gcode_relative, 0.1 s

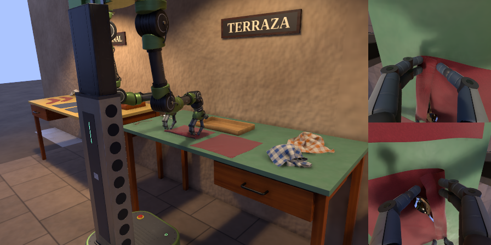R 467 -112 831, -27 1 -96, -96 3 27, 35, tips 0 -27 146, 12 25 147, -12 25 147. L 455 136 827, -27 -1 -96, 96 3 -27, 26, tips 0 22 145, 12 -21 147, -12 -21 147. Base. Camera -744 -1258 1355, 67 69 -26, 71 -70 -4

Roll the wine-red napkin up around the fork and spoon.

T1 G91 G1 X2.9 Y0.5 Z5.6 A-0.2 B-1.6 C0.0 S79.5
T1 M100 (thumb) 0.0 -8.1 0.1
T1 M100 (index) 0.0 8.0 0.1
T1 M100 (middle) 0.0 8.2 0.1
T2 G91 G1 X2.9 Y0.1 Z5.4 A0.0 B-1.6 C0.0 S27.1
